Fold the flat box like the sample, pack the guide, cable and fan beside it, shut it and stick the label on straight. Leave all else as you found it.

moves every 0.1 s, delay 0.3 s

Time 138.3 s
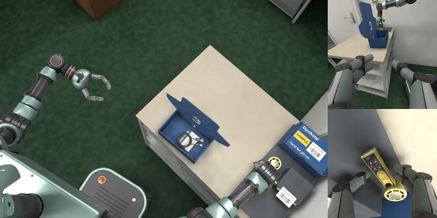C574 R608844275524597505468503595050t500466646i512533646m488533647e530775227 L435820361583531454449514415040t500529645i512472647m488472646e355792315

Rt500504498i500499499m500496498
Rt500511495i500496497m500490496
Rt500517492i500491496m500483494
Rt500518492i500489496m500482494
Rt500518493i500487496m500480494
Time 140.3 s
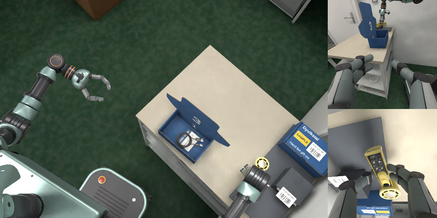C574 R590827270520598507432509573023t500480644i512517645m488523647e529774203 L435820361583531454449514415040t500529645i512472647m488472646e355792315

R452489523506457501500
R452492531507461502500
R454496535506472501500
R455498538505487501500
R456500539504498501500
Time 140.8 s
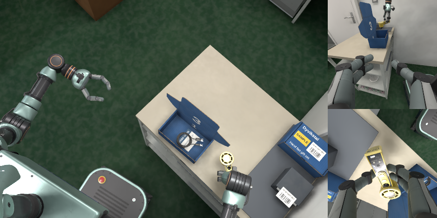C574 R566820274509598519400509500023t500480644i512517645m488523647e529768190 L435820361583531454449514415040t500529645i512472647m488472646e356792315

R460501539503502500500
R462501538503503500500
R466500536501504501500
R469501535500505501500
R471501534500506501500
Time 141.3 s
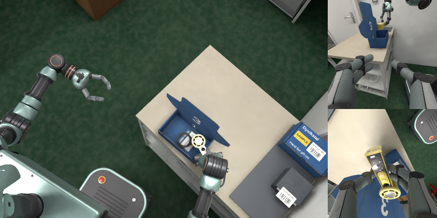C574 R543820294502596528403509477023t500480644i512517645m488523647e513789208 L435820361583531454449514415040t500529645i512472647m488472646e356792315

R478500525500504501500
R489499512500502501500
hold
R501499498
hold
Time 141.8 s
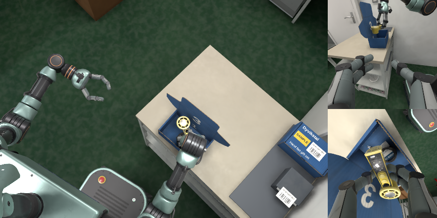C574 R527821312503596528401508485023t500480644i512517645m488523647e490798232 L435820362584531454449514415040t500529645i512472647m488472646e355792315

hold
hold
R500499499t500517494m500481493
R501500499
hold
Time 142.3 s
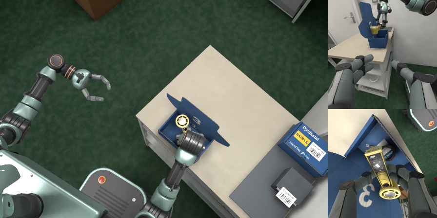C574 R527821313503596528401507486023t500480644i512517645m488523647e490798233 L435820361583531454449514415040t500529645i512472647m488472646e355792315

hold
hold
R500511504497497503500
R501524509493493507500
R502531509493493508500
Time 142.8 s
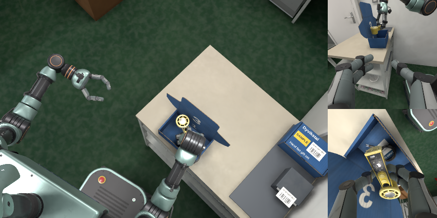C574 R527822313503596528401507486023t500480645i512517645m488523647e490798233 L435820361583531454449514415040t500529645i512472647m488472646e355792315

R503532505494496507500
R502529501495498505500
R501524500497500503500
R500516499499500501500
R499510499
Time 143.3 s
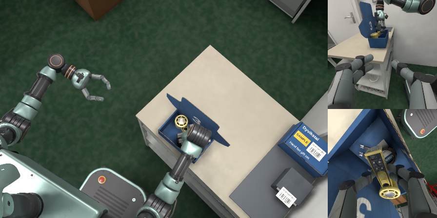C574 R528834316491598518403495478023t500480645i512517645m488522647e493796239 L435820362583531454449514415040t500529645i512472647m488472646e356792315

R499504499
hold
hold
hold
hold
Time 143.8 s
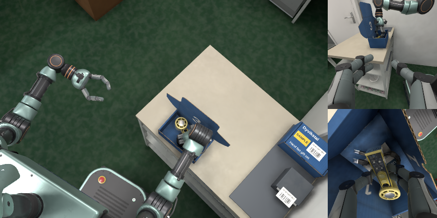C574 R528843316488598515403492477023t500480645i512517645m488522646e493795240 L435820361584531454449514415040t500529645i512472647m488472646e355792315

hold
L500499498
hold
L500499499
hold
R500500499t500513496i500491497m500486495 L500499499
Rt500505499i500497499m500495499
Rt500499500i500501500m500501500
Rt500498499i500502500m500502500
Rt500497499i500503500m500503500
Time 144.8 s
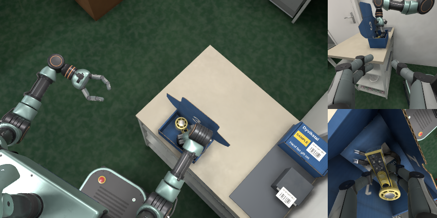C574 R528843316489598515403492477023t500480645i512517645m488522646e493795240 L435820361584531454449514415040t500529645i512472647m488472646e356792315

Ri500503500m500503500
hold
Rt500499500i500503500m500500499
R500497499t500499501i500503501m500499500
R500488499500501500500t500499501
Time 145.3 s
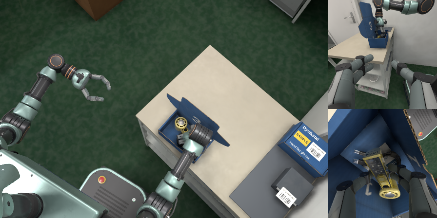C574 R528843316489598515403492478030t500476645i512521645m488526647e493795240 L435820361584531454449514415040t500529645i512472647m488472646e356792315

R499478498502503498500t500499501i500502501
R498472495505506495500t500499500
R497471490508509493500i500502500
R496470488509513496500
R496469488510518501500i500501500
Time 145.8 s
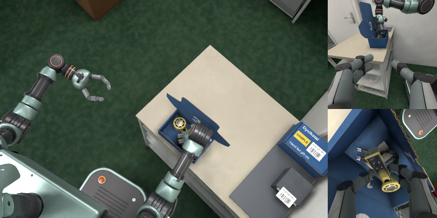C574 R528837316491598517402494480033t500474645i512524646m488525647e493796240 L435820361583531454449514415040t500529645i512472647m488472646e355792315

R496470490512522509500
R496469491514525516500
R495469490515527520500
R494470490514526520500
R495480493509516514500
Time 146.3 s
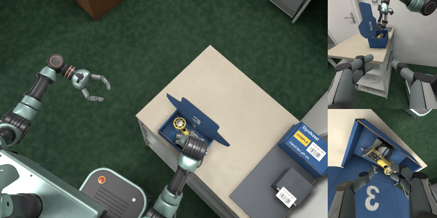C574 R526823312498594534400496506035t500474645i512525646m488525647e493798227 L435820361584531454449514415040t500529645i512472647m488472646e356792315

R497491498503506506500
hold
hold
hold
R500499498
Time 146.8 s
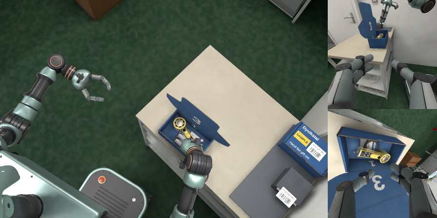C574 R524811309490585552412468535035t500474645i512525646m488525647e505794210 L435820361583531454449514415040t500529645i512472647m488472646e356792315

hold
hold
L499499499
hold
hold
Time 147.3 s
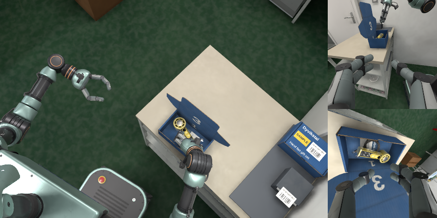C574 R524811309490585552412468535035t500474645i512525646m488525647e505794210 L435820361584531454449514415040t500529645i512472647m488472646e356792315

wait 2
B502498499
B503497499
hold
B501499499
B501499499
B501498499
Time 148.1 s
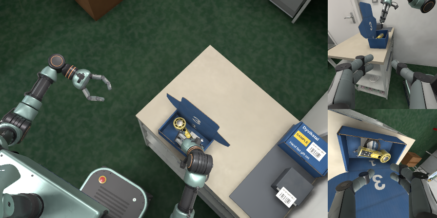C574 R525811309490585552412468535035t500474645i512525646m488525647e505794211 L436820361583531454449514415040t500529645i512472647m488472646e356792315

B502497499
B503496498
B504495497
L501499499 B505494497
B505494497
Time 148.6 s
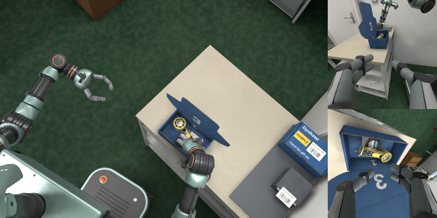C574 R526811309490585552412468536035t500474645i512525646m488525647e506794210 L438820361583531454448514416040t500529645i512472647m488472646e358792315

B505494497
B505493497
B506493497
B507492496
B507492496
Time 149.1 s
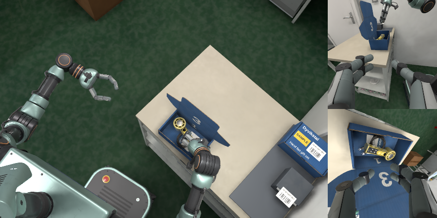C574 R531811308491585552413468537035t500474645i512525646m488525647e510794210 L443820362583531453447514416040t500529645i512472647m488472646e363792317

B507492496
B507492496
B507491496
B507491496
B507492496
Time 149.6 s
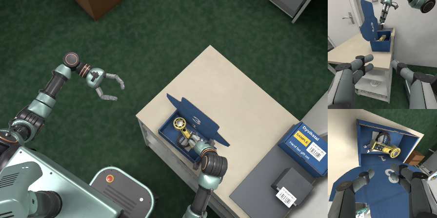C574 R537811308491585552413468538035t500474645i512525646m488525647e515794209 L450820362582531452446514417040t500529645i512472647m488472646e369792318

B507492495
B506492496
B506492496
B506493497
B506493497
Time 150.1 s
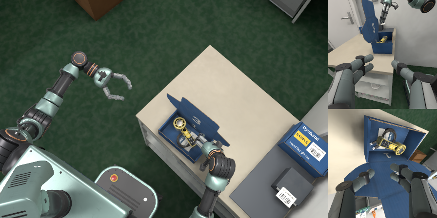C574 R545811306492585553414468539035t500474645i512525646m488525647e520794209 L459820362581531451445514418040t500529645i512472647m488472646e376792320

B505494497
B504495497
B504495497
B504496498
B503497499
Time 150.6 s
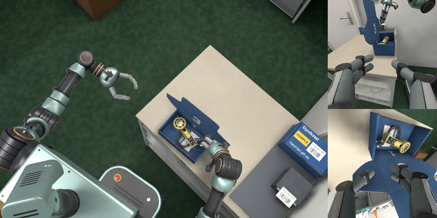C574 R550811305493585553414468540035t500474645i512525646m488525647e525794208 L464820362581531450444514418040t500529645i512472647m488472646e382792321

B502497499
hold
hold
hold
hold
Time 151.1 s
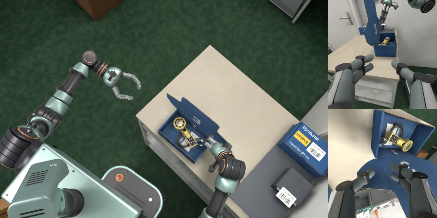C574 R553811305493585553415468541035t500474645i512525646m488525647e527794208 L468820362580531449443514419040t500529645i512472647m488472646e385792321

B501499499
hold
B502498499
hold
B502498499
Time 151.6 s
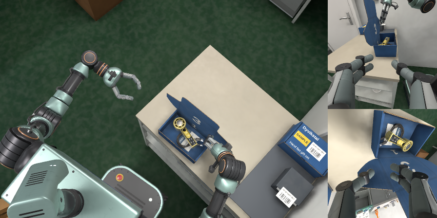C574 R553811305493585553415468541035t500474645i512525646m488525647e527794207 L468820362580531449443514419040t500529645i512472647m488472646e385792321

B502498499
B502497499
B502497499
B502497498
B503497498
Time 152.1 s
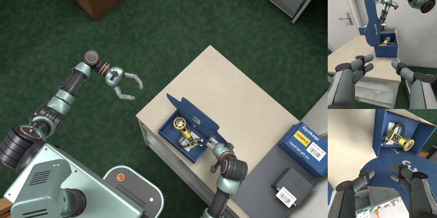C574 R555811304494585553415468541035t500474645i512525646m488525647e529794207 L470820362580531449443514419040t500529645i512472647m488472646e387792322

B503496498
B503496498
B503496498
B503496498
B503496498
